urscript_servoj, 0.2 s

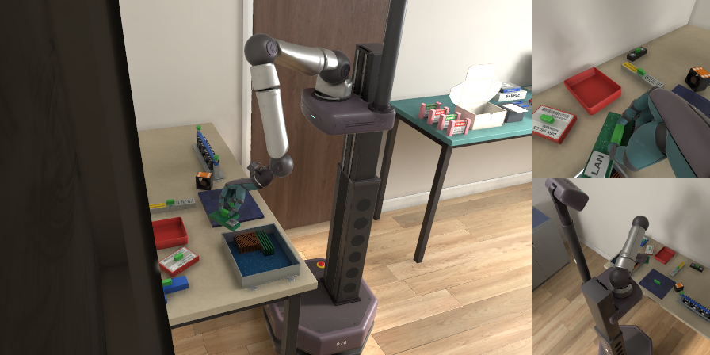R joints -24 73 22 104 60 -64 30, 498 237 972, 48 31 -82, 56 -83 1, 14, tips 15 27 124, 15 67 125, 6 45 63, -10 42 56, -22 42 51. Torso joints 940. Base. Camera 728 1423 1801, -25 -83 -50, -96 27 3
servoj([-0.4204, 1.2705, 0.3877, 1.8133, 1.0479, -1.1223, 0.5185])
rq_move(219)
set_thumb([0.015, 0.027, 0.124])
set_index([0.015, 0.067, 0.125])
set_middle([0.006, 0.045, 0.063])
set_ring([-0.010, 0.042, 0.056])
set_little([-0.022, 0.042, 0.051])
set_torso([0.940])
set_base([0.000, 0.000, 0.0000])

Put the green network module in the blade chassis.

servoj([-0.5896, 1.3701, 0.5382, 1.5434, 1.4469, -1.3258, 0.4613])
rq_move(255)
set_thumb([0.016, 0.039, 0.121])
set_index([0.016, 0.055, 0.122])
set_little([-0.021, 0.041, 0.051])
set_base([0.000, 0.000, 0.0001])
